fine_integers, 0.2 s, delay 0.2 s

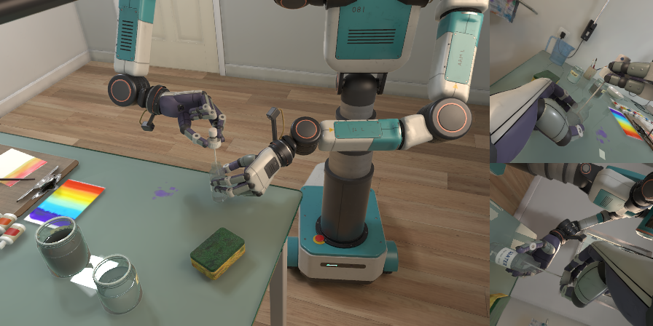R 426 -355 166, 75 57 -34, -57 81 10, 19, tips 15 26 122, 24 63 123, 7 58 122, -8 29 64, -17 31 56. L 436 -350 59, 0 -94 -34, -100 0 0, 30, tips 15 -21 122, 24 -65 123, 6 -66 123, -8 -29 64, -17 -32 57. Camera 1131 -188 637, -79 -12 -60, -11 99 -5
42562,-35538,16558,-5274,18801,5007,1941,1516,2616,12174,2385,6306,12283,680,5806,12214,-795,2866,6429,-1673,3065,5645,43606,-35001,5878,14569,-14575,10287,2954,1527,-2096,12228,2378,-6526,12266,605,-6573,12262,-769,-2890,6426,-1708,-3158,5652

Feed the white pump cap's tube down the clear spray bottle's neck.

42517,-35548,12504,-5267,18811,4992,496,1771,5109,11238,2160,4890,11886,518,4683,11698,-774,2918,6330,-1639,3084,5789,43632,-35022,5644,14591,-14571,10263,1455,1728,-4993,11229,2140,-5123,11969,571,-5170,11762,-771,-2889,6237,-1618,-3083,5791
